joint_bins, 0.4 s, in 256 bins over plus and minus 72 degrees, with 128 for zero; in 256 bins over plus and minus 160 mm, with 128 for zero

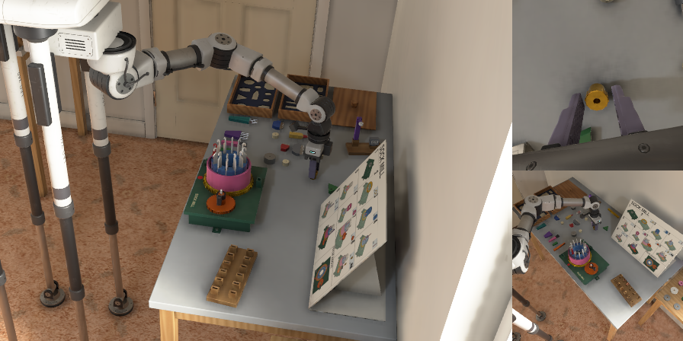R joints -53 88 106 77 88 74 -14, 815 155 28, 0 0 -100, 18 98 0, 34. Torso joints 666. Base. Camera 841 -1561 1272, -10 80 -59, 99 16 5

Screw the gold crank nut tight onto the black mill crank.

128 127 128 128 128 127 128 1 128 128 128 128
